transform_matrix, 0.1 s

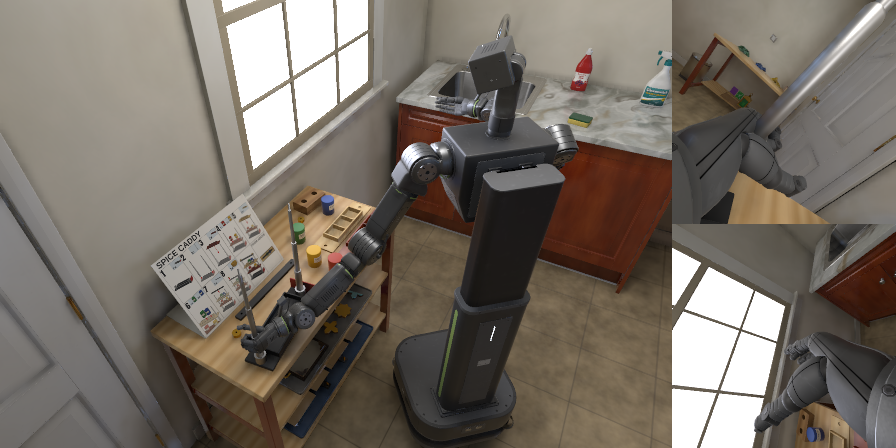R 486 -11 492, 34 93 9, 87 -28 -41, 81, tips 13 -10 103, 18 89 104, 3 90 105, -11 90 102, -24 88 86. L -113 804 124, 31 95 -7, 95 -31 1, 16, tips 12 -5 105, 17 -34 56, 5 -33 56, -8 -29 54, -17 -30 55. Base. Camera -955 631 1217, 75 -12 -64, -19 -98 -4
right matrix: 0.355 0.870 0.342 0.486 -0.222 -0.277 0.935 -0.011 0.908 -0.408 0.095 0.492; gripper: 0.081; thumb: 0.013 -0.010 0.103; index: 0.018 0.089 0.104; middle: 0.003 0.090 0.105; ring: -0.011 0.090 0.102; little: -0.024 0.088 0.086
left matrix: 0.013 0.950 0.312 -0.113 0.066 -0.313 0.948 0.804 0.998 0.008 -0.067 0.124; gripper: 0.016; thumb: 0.012 -0.005 0.105; index: 0.017 -0.034 0.056; middle: 0.005 -0.033 0.056; ring: -0.008 -0.029 0.054; little: -0.017 -0.030 0.055
base: 0.000 0.000 0.000

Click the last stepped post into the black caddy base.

right matrix: 0.355 0.870 0.342 0.486 -0.220 -0.278 0.935 -0.008 0.909 -0.407 0.092 0.492
left matrix: 0.012 0.949 0.314 -0.112 0.050 -0.315 0.948 0.804 0.999 0.005 -0.051 0.132; gripper: 0.019; index: 0.017 -0.037 0.050; middle: 0.005 -0.035 0.049; ring: -0.009 -0.031 0.047; little: -0.017 -0.033 0.053
